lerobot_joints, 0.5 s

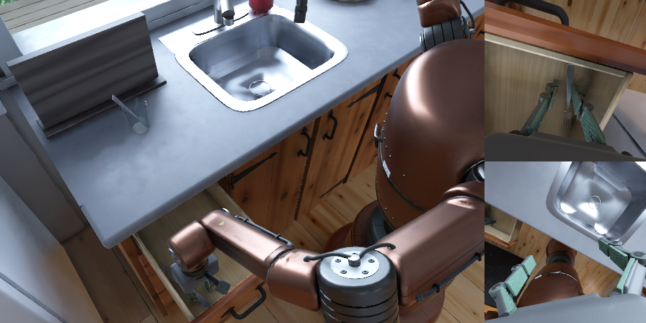R joints 155 71 -117 89 -44 101 -141, 479 -199 1221, 0 0 -100, 0 -100 0, 138. L joints 101 65 -113 95 104 -56 -3, 663 350 733, 0 0 -100, 71 70 0, 32. Torso joints 270. Camera 520 662 1693, 7 -61 -79, -99 -11 0
{"right_j1.pos": 155.1, "right_j2.pos": 71.0, "right_j3.pos": -117.0, "right_j4.pos": 88.6, "right_j5.pos": -44.4, "right_j6.pos": 101.0, "right_j7.pos": -140.5, "right_grip.pos": 100, "left_j1.pos": 100.9, "left_j2.pos": 65.2, "left_j3.pos": -113.2, "left_j4.pos": 94.6, "left_j5.pos": 103.5, "left_j6.pos": -56.4, "left_j7.pos": -2.9, "left_grip.pos": 24, "t1.pos": 269.8}

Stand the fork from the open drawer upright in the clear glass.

{"right_j1.pos": 155.2, "right_j2.pos": 71.0, "right_j3.pos": -117.0, "right_j4.pos": 88.5, "right_j5.pos": -44.4, "right_j6.pos": 101.1, "right_j7.pos": -140.5, "right_grip.pos": 100, "left_j1.pos": 99.4, "left_j2.pos": 64.3, "left_j3.pos": -112.8, "left_j4.pos": 92.4, "left_j5.pos": 103.5, "left_j6.pos": -56.0, "left_j7.pos": -4.2, "left_grip.pos": 24, "t1.pos": 269.5}
